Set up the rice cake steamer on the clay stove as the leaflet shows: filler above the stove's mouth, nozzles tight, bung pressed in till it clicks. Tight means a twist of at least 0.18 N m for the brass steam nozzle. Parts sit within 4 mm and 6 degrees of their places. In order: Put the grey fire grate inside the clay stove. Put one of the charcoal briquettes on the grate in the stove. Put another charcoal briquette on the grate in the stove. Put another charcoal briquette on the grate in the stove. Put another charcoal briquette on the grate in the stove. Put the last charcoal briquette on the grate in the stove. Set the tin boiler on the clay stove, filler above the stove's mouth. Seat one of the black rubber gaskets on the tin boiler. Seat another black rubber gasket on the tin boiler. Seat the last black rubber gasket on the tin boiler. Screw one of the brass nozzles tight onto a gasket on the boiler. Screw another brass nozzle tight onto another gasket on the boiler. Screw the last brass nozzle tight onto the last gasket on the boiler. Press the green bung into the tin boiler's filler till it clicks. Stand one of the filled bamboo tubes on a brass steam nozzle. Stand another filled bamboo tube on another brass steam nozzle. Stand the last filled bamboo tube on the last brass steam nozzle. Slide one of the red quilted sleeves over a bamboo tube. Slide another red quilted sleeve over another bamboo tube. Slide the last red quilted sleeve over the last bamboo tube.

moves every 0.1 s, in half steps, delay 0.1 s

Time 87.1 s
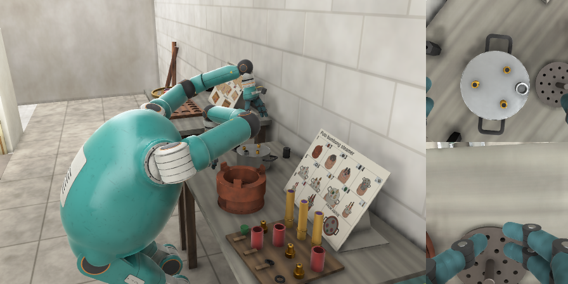C522 R494674616500600500468500595010t500485643i512512645m488512645e526606548 L544634653522596483439500421126t500575645i512426647m488426647e463604676

R542486505500498500500e508490491
R553492507e508492492
R556500506499496502500
R552506505
R540514504500498500500
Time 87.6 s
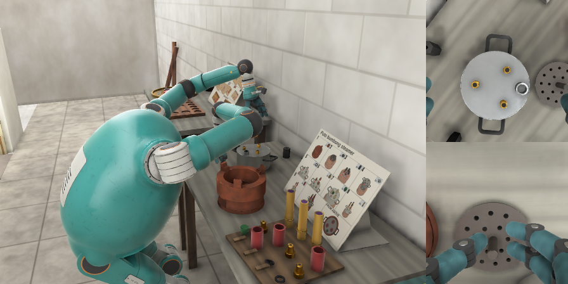C522 R505671617500600500466500594019t500482646i512517647m488517647e528605546 L544634653522596483439500421126t500575645i512426647m488426647e463604676

R524516504
R510512502
hold
hold
hold
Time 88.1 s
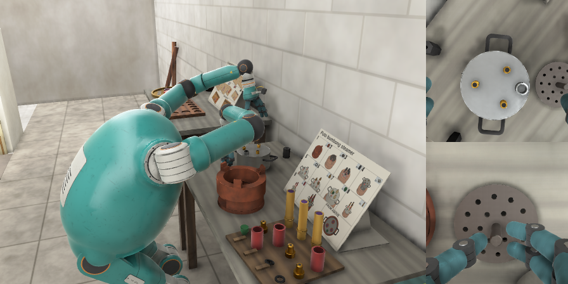C522 R511674618500600500465500594019t500482646i512517647m488517647e529607545 L544634653522596483439500421126t500575645i512426647m488426647e463604676

R513510501501498498500
R525524502
R523538501498498499500
R511544500
R502540501
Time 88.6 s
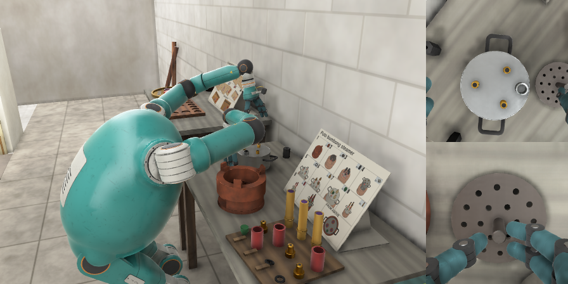C522 R515680618500600499464501593019t500482646i512517647m488517647e529610545 L544634653522596483439500421126t500575645i512426647m488426647e463604676

R502530501
R500516500
hold
hold
Rt500505500i500496500m500496500
Rt500506500i500495500m500495500
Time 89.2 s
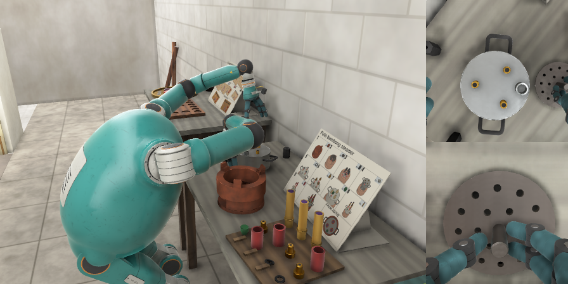C522 R515685618501600499464501593019t500482646i512517647m488517647e529614546 L544634653522596483439500421126t500575645i512426647m488426647e463604676

Rt500506500i500495500m500495500
Rt500506500i500495500m500495500
Rt500501500i500495500m500495500
Rt500500499i500499500m500497500
Rt500511495i500493497m500493497
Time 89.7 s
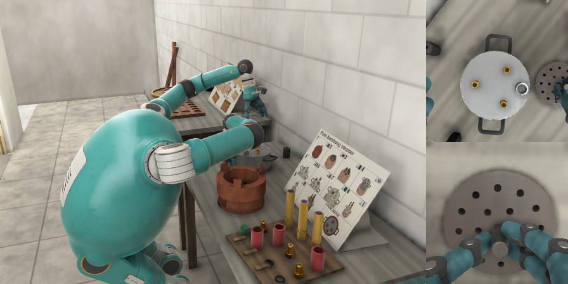C522 R515685618501600500464501593008t500487647i512512647m488512647e529614546 L544634653522596483439500421126t500575645i512426647m488426647e463604676

Rt500521489i500486493m500487493
Rt500527485i500481490m500482490
Rt500525486m500483492
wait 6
R500476500
R500452500e502468496
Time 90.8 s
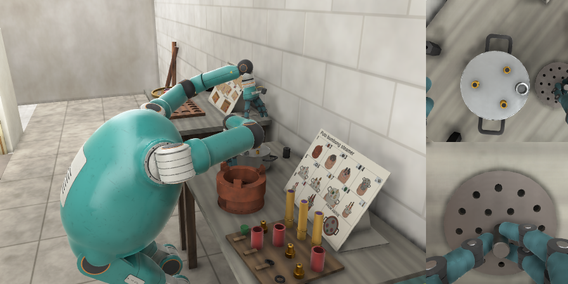C522 R515685618500600500464501593003t500490645i512510646m488509646e529615546 L544634653522596483439500421126t500575645i512426647m488426647e463604676

R502428501e502454496
R501410498e501446492
R502398490e504444484
R503394484502502501500e506442481 Le496492500
R507402468e515446470
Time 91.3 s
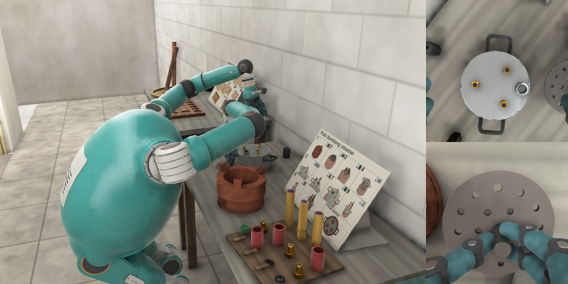C522 R515666617501600500464500593003t500490645i512511646m488510646e530603544 L544634653522596483439500421126t500575645i512426647m488426647e463604676

R510410452e522450459
R513424434498502499500e529454443
R514440417e537466429
R515462404e541474415
R516476400499502502500e539482408
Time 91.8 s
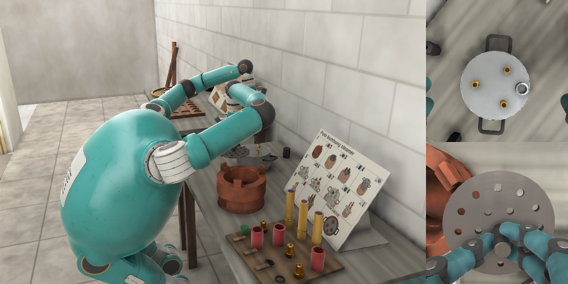C522 R517645603501600500466500594003t500491645i512511646m488510646e537591530 L544634653522596483439499421126t500575645i512426647m488426647e463604676

R517486399e536492405
R516492402500502500500e529494406
R513508412e523502416
R513524429e518514432
R508532456497502501500t500522488i500481491m500483492e513520460
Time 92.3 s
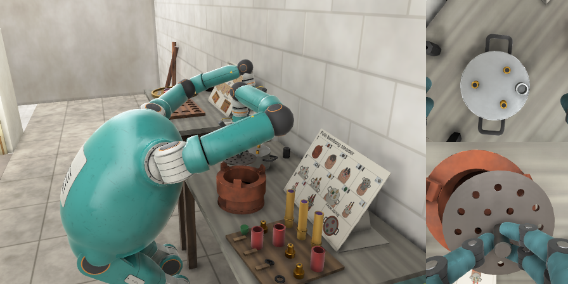C522 R522643577500600500467500594003t500491645i512511646m488510646e545589505 L544634653522596483439499421126t500575645i512426647m488426647e463604676

R502532479e508516482
R501518494e503506493
R500504500
hold
hold
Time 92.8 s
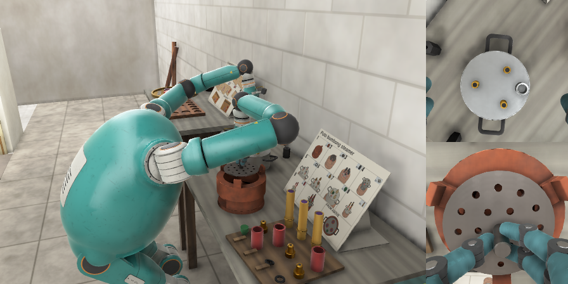C522 R523650570500600499468501595003t500490645i512511646m488510646e547592500 L544634653522596483439499421126t500575645i512426647m488426647e463604676

R501500498504500502500
R501504498508500501500
R502506496508500501500
R501506498
R500510500
